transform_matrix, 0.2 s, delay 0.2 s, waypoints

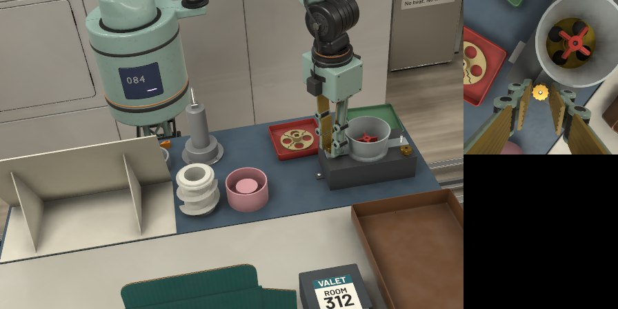R 677 474 103, 0 0 -100, 91 42 0, 31. Camera 1817 169 1037, -78 4 -63, 13 99 -10
matrix: -0.424 0.906 0.000 0.677 0.906 0.424 -0.002 0.474 -0.001 -0.001 -1.000 0.103; gripper: 0.031

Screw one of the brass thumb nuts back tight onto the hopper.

matrix: -0.604 0.797 0.000 0.677 0.797 0.604 -0.002 0.474 -0.002 -0.001 -1.000 0.103; gripper: 0.017
